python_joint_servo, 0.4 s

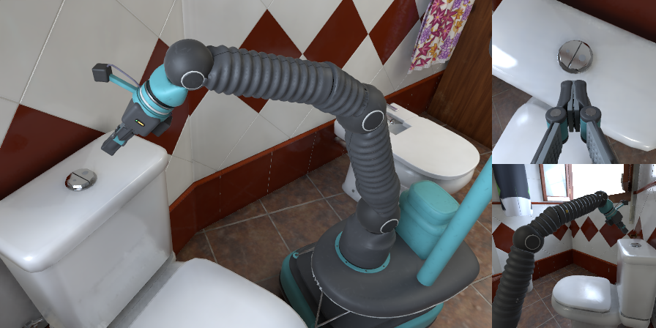R joints 3 19 56 -15 65 -159, 736 -85 873, 62 -26 -74, -39 -92 0, 0. Torso joints 65. Camera 723 511 1307, -31 -69 -65, -93 37 5
arm.servo_j([0.046, 0.328, 0.978, -0.261, 1.141, -2.767])
arm.gripper.move(0.000)
torso.move(0.065)

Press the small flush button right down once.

arm.servo_j([0.055, 0.362, 0.929, -0.243, 1.155, -2.792])
